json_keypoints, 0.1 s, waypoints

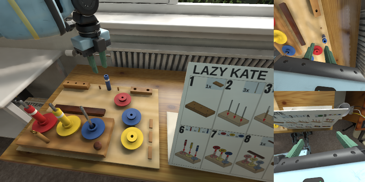R 320 -418 342, 0 0 -100, 0 -100 0, 110. L 621 119 152, -1 -1 -100, 77 -64 0, 34. Base. Head -3 46. Camera 242 -4 409, 69 -3 -72, -5 -100 0
{"right": {"points": [320.3, -417.7, 462.2, 320.3, -352.8, 342.1, 320.3, -482.8, 342.2]}, "left": {"points": [622.0, 120.1, 271.9, 642.0, 102.1, 151.9, 600.3, 136.5, 152.0]}, "base": [0.0, 0.0, 0.000], "head": [-0.048, 0.807]}

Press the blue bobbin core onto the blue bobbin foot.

{"right": {"points": [320.0, -417.7, 462.4, 320.0, -352.7, 342.4, 320.1, -482.7, 342.4]}, "left": {"points": [638.4, 111.1, 243.9, 659.6, 93.3, 124.0, 617.8, 127.6, 123.8]}, "base": [0.1, -0.2, 0.000]}
